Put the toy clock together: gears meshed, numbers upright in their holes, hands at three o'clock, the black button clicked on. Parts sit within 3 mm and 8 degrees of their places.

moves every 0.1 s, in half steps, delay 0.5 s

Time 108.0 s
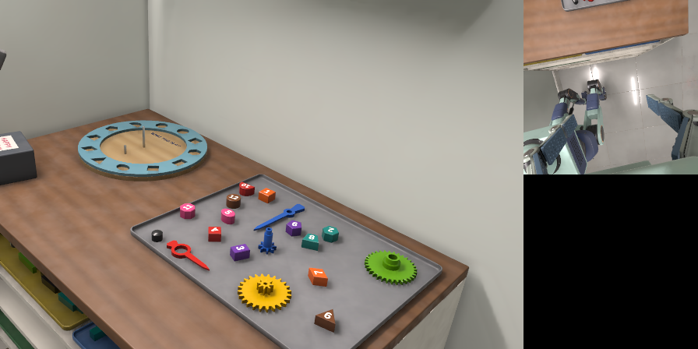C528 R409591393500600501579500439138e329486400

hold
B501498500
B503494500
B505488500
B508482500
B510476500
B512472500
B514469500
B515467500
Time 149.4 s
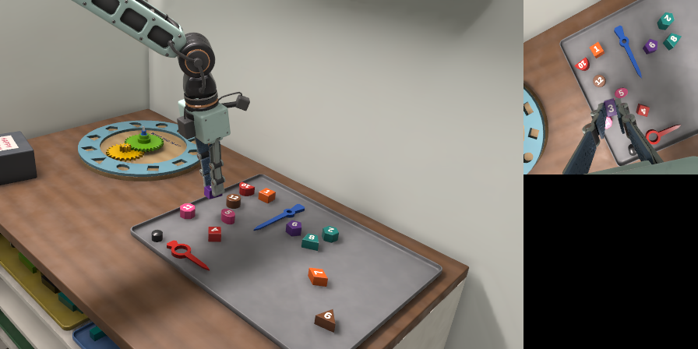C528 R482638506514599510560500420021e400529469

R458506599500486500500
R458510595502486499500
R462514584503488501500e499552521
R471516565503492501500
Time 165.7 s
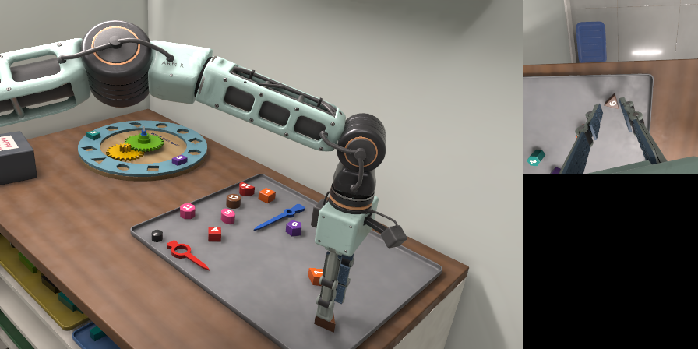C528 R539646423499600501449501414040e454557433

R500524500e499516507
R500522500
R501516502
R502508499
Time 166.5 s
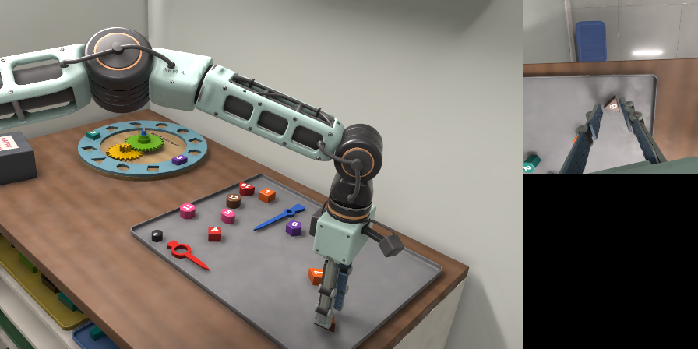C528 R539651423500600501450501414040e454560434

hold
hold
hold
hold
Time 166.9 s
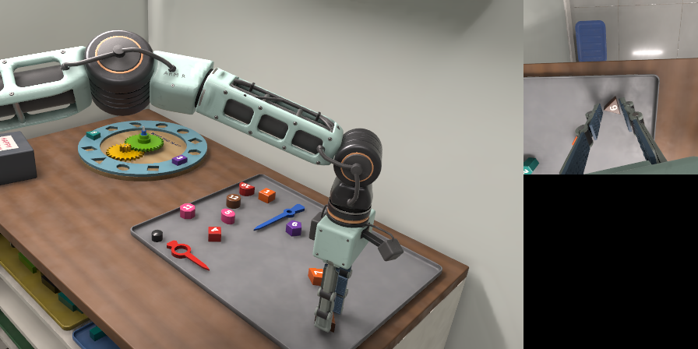C528 R539652423500600501450501414040e455561434

hold
hold
hold
R494484505
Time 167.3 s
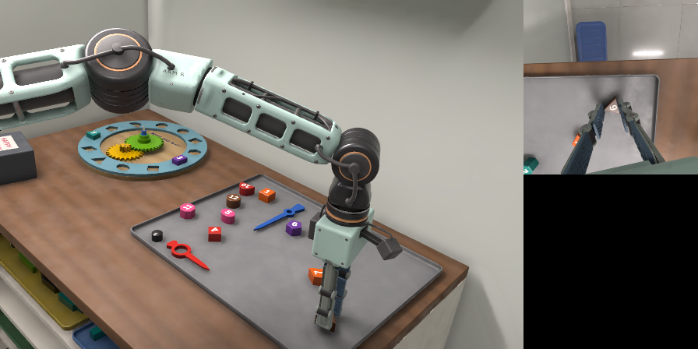C528 R539652423501600501450501414030e454560435

R485468516
R466464536
R449472555500502500500
R433478569
R427482574499504503500e438464569
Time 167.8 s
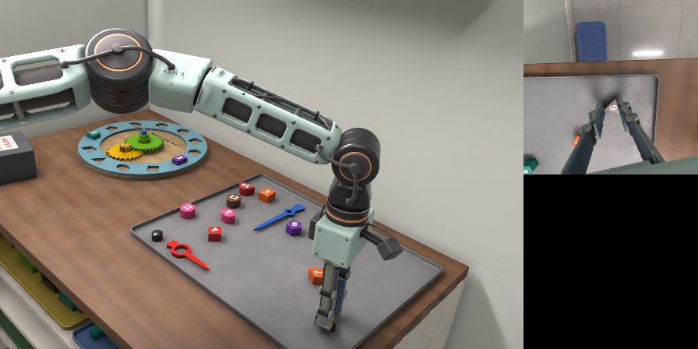C528 R539652423500600501450501414030e454559435

R426486577499504503500
R427490579
R428492576499502503500
R427492574499504503500e434478547
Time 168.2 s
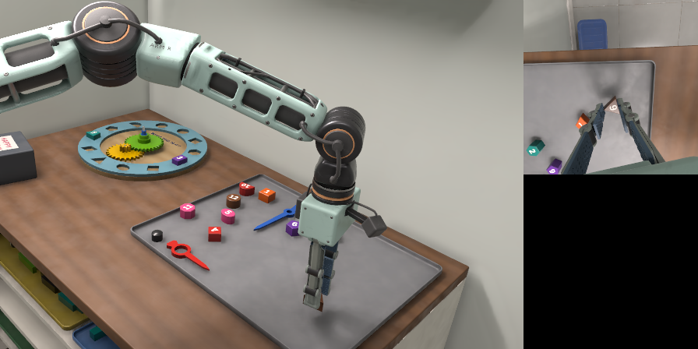C528 R532645430501600501449502414030e447551443

R424492578501504502500e429482547
R426494577500504500500
R428496576
R426496577499502503500
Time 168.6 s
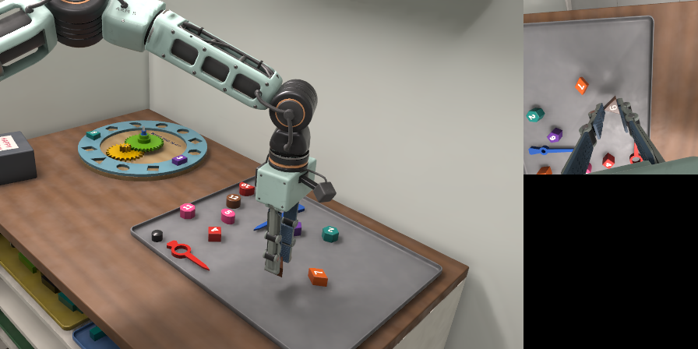C528 R516642447501600501447502415030e432543457

R426496577
R426496577500504500500e431494526
R426496577500504500500e431498526
R426498577e437500521
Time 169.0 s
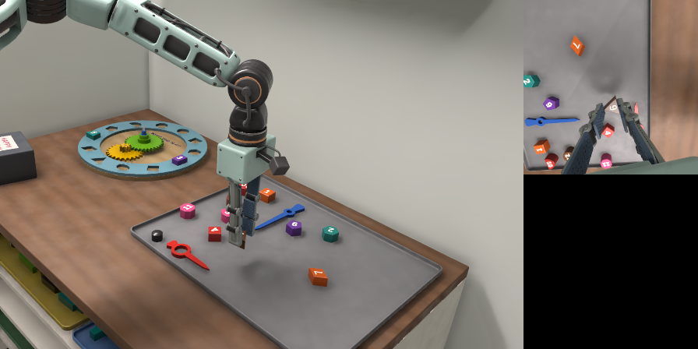C528 R497640466502600501444501417030e413536468

R428500576501502502500e439500516
R426500577500504500500
R426498577500504500500
R426500577
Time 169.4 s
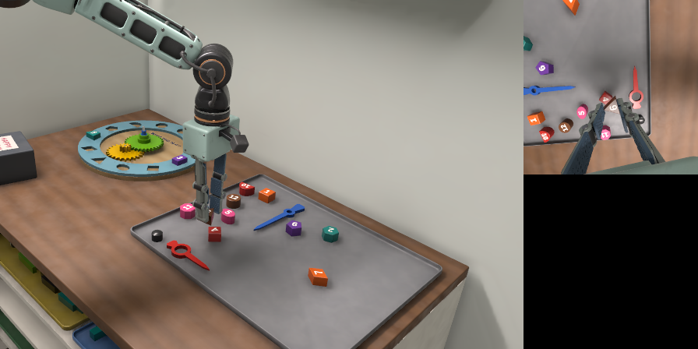C528 R482640481501600500443501418030e401535472

R428500576501502502500e450512510
R426502577501504502500
R426502577500504500500
R426502577
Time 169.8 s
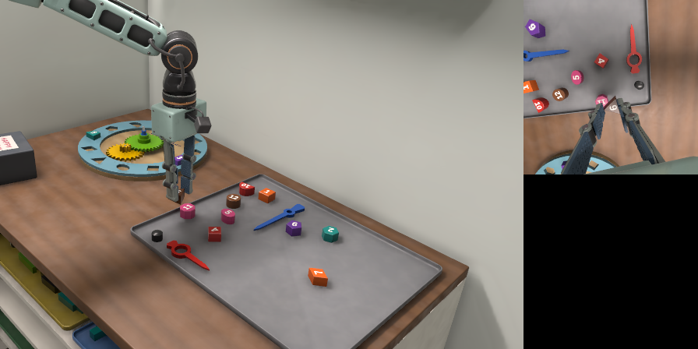C528 R466639497501600500441501419030e386535476

R428502576501502502500
R426504577501504502500e465526510
R428504576e466532512
R426506577500502500500
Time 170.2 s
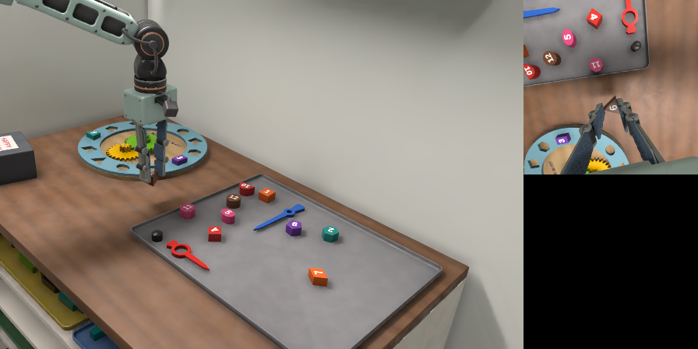C528 R449639514501600500439500421030e375537478

R430508573
R438510565503502501500
R451512552503504501500
R468512535
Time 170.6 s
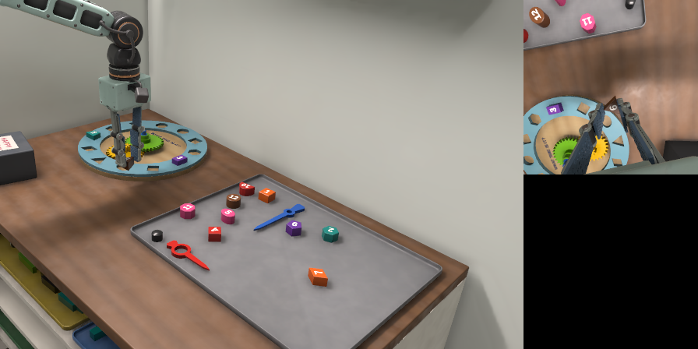C528 R432640531500600499437500422030e366541480

R484510517
hold
hold
hold
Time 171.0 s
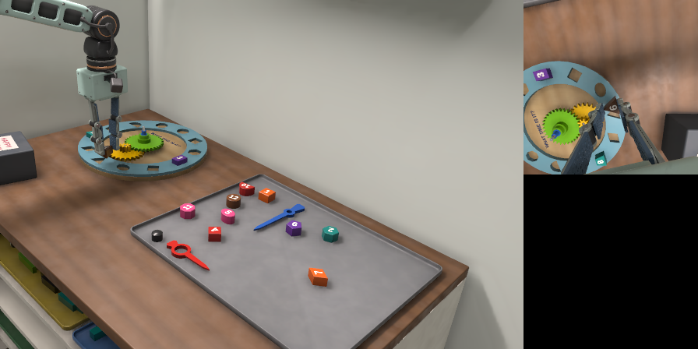C528 R417642547501600499436500423030e362548482

R501514502499500498500
R501526502
R501526502
R500516500
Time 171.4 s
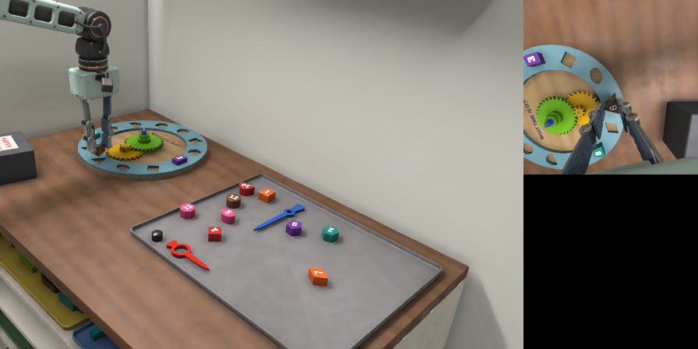C528 R412643551500600500435500424030e362551483

R500512500
R500512500
R500508500
hold
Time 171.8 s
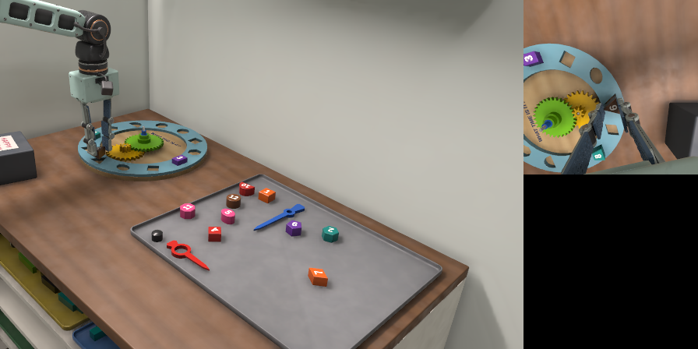C528 R412646552501600499435500424030e362552483

hold
R500500500500500500510
R500500500500500500509
hold
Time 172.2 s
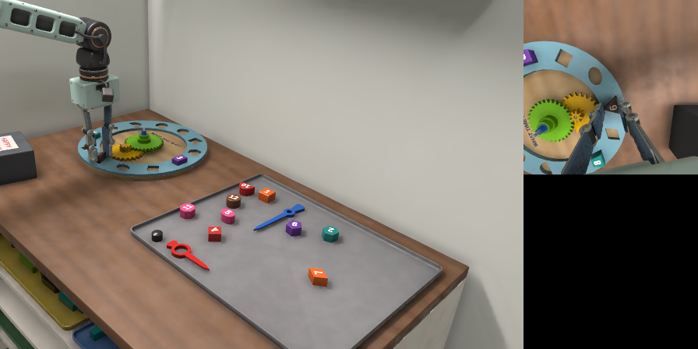C528 R412650552501600499435500424030e362554484

hold
R500498500
R502480499e495496498
R508464494
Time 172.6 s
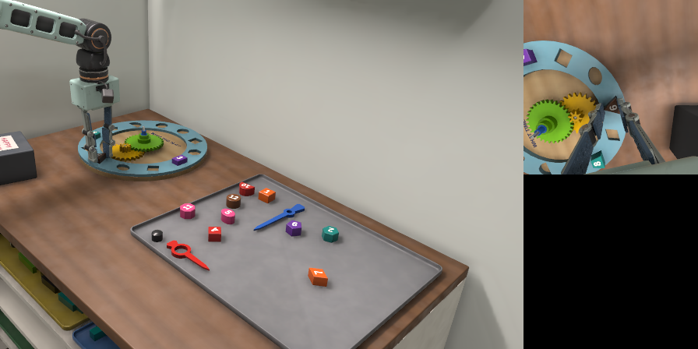C528 R412650552501600499435500424032e362554484

R534464478500502500500
R564472457
R582480444500504500500
R586486439500504500496e536478496
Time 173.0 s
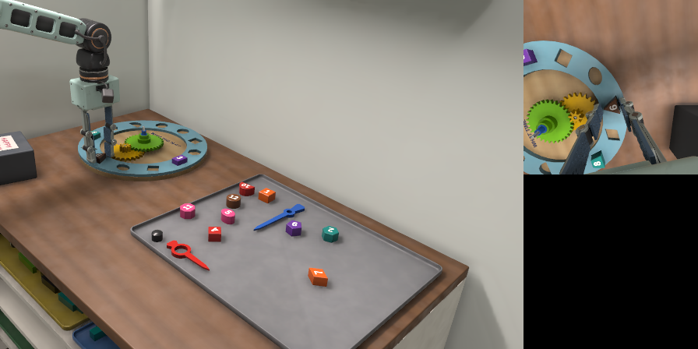C528 R412648552501600499435500424039e361553484

R589492440500504500500e541488498
R593496439500504500500e546490498
R590498438500504500500e549490497
R588500438500504500500e554494497
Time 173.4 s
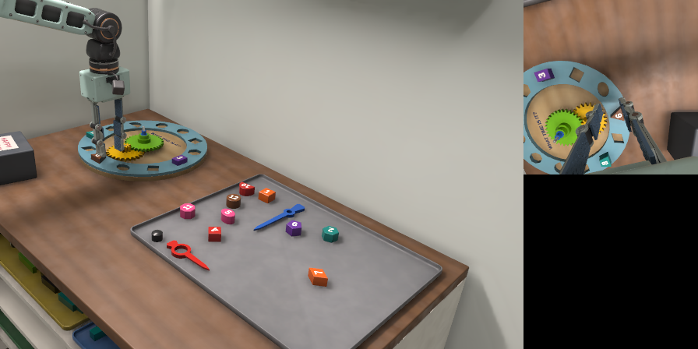C528 R422642545501600500434501425039e363549483

R588502438500504500500e556500496
R590502438500506500500e559502494
R588504438e563504492
R589506440500504500500e566506489
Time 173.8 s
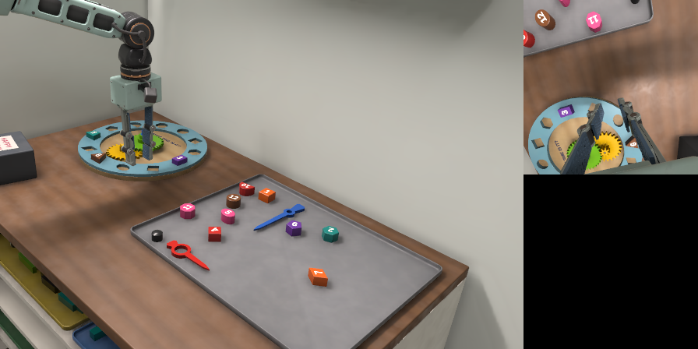C528 R442640532501600500432501427035e372545482

R590508438500504500500e569510487
R588508438500504500500e568516485
R584510443500504500500
R575514449
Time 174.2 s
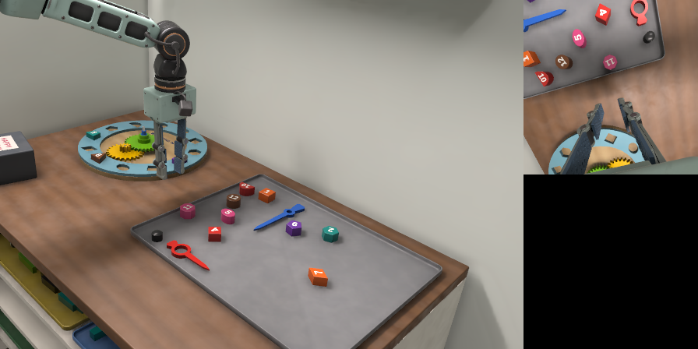C528 R462641518500600500429500430035e385544481

R558518459501502497500
R540518472501502497500
R519512489
hold
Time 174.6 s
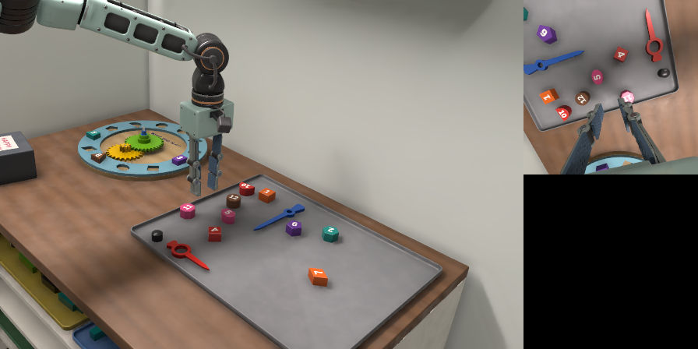C528 R482643505499600500427500432035e401546478

hold
hold
R498508501
R498516501
